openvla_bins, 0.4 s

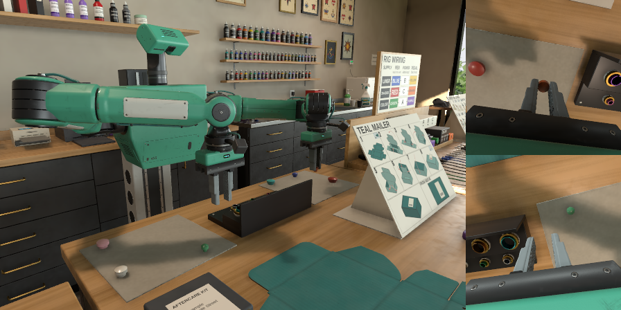R -27 101 749, 2 97 25, -77 17 -62, 27. L 278 37 1050, 3 97 24, -77 17 -62, 18. Base. Camera 1250, -2 -97 -24

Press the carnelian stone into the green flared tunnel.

102 173 101 128 128 128 62 59 134 91 128 128 128 1 128 128 128
